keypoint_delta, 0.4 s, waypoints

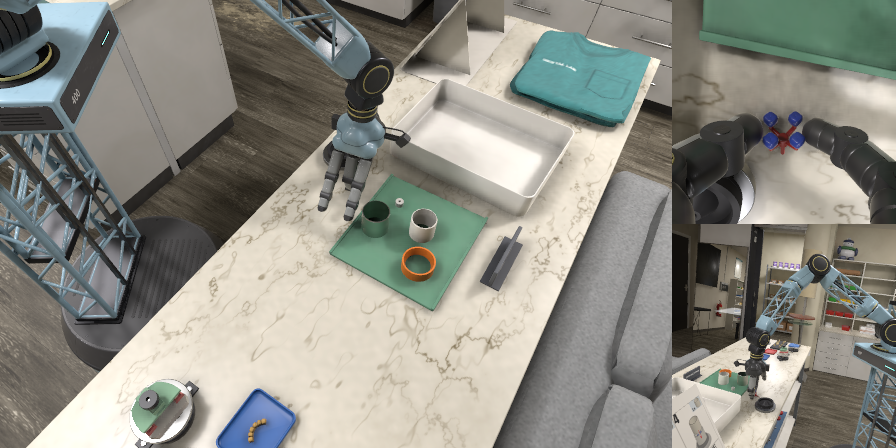R 34 779 709, -2 100 -4, -42 -5 -91, 28, tips 0 -28 176, 30 124 157, 0 24 178, -30 124 157. Camera 808, -2 80 59, 100 2 0

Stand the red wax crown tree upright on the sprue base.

R500500500495499489505500512t500506500i500500500m500492500r500500500
